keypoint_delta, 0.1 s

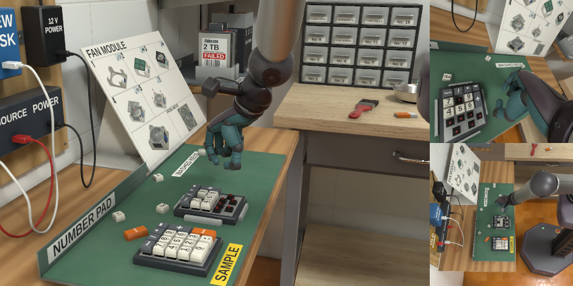R 20 340 832, -1 99 -11, -53 9 84, 14, tips 18 27 106, 17 67 108, 7 43 74, -9 40 66, -21 39 59. Base. Camera 398, 0 33 95, 100 -1 0

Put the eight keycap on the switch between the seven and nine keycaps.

R508500545507501506493498479t500500500i500500500m500500500r500500499l500500500 B500500500
